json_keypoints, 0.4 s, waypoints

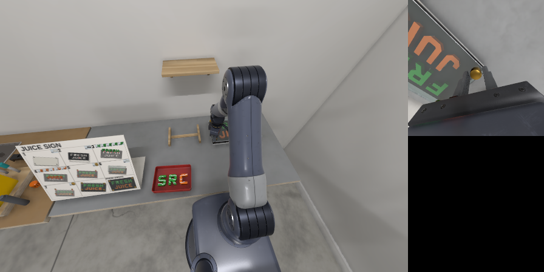R 522 -2 59, 0 0 -100, -88 47 0, 32. Base. Head -8 52. Camera 16 143 749, 61 -9 -79, -14 -99 0
{"arm": {"points": [522.7, -1.5, 179.4, 545.4, -14.1, 59.4, 499.4, 10.2, 59.4]}, "base": [0.0, 0.0, 0.000], "head": [-0.139, 0.909]}

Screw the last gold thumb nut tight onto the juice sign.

{"arm": {"points": [522.9, -1.3, 179.2, 546.7, 8.5, 59.2, 499.1, -12.4, 59.3]}, "base": [0.0, -0.1, 0.000], "head": [-0.138, 0.909]}
